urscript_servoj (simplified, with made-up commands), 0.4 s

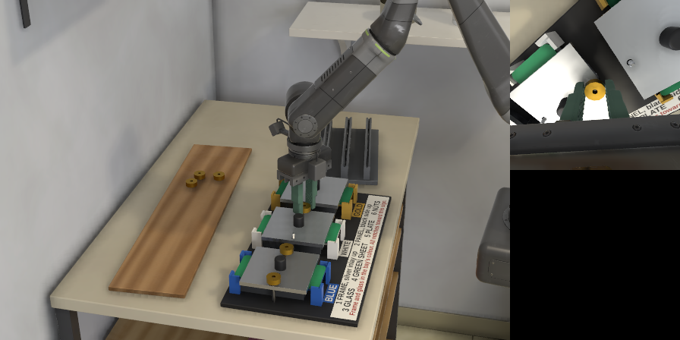R joints -21 44 93 0 43 -136, 526 106 69, 0 0 -100, -41 -91 0, 26. Torso joints 469. Base. Camera 17 1526 948, 35 -81 -47, -92 -39 -2
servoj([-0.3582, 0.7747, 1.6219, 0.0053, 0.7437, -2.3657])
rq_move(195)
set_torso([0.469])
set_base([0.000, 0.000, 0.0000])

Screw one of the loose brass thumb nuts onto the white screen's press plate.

servoj([-0.3585, 0.7747, 1.6254, 0.0034, 0.7384, -1.4694])
rq_move(255)
